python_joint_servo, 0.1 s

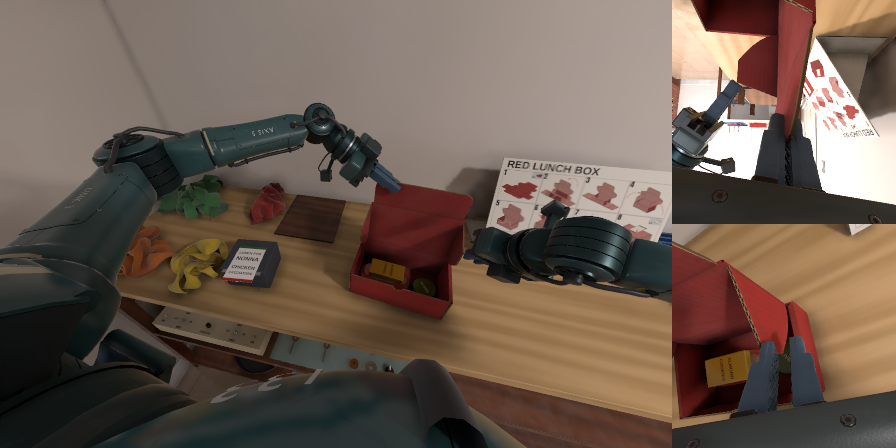R joints 88 52 -95 123 -127 64 -94, 487 -139 985, 57 20 -80, -1 -97 -25, 12. L joints 88 40 -85 84 -51 53 -64, 554 54 1076, 11 -81 -57, 99 1 17, 2. Torso joints 411. Base. Head 20 42. Camera 107 29 1346, 70 25 -67, 34 -94 0
right.servo_j([1.534, 0.900, -1.656, 2.152, -2.211, 1.120, -1.646])
right.gripper.move(0.012)
left.servo_j([1.536, 0.701, -1.492, 1.457, -0.896, 0.920, -1.121])
left.gripper.move(0.002)
torso.move(0.411)
base.move(0.000, 0.000, 0.000)
head.move(0.350, 0.733)

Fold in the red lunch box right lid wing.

right.servo_j([1.606, 0.883, -1.575, 2.088, -1.953, 1.284, -1.512])
right.gripper.move(0.052)
left.servo_j([1.509, 0.834, -1.556, 1.772, -1.176, 0.588, -1.127])
left.gripper.move(0.000)
base.move(0.000, 0.000, -0.001)
head.move(0.352, 0.732)
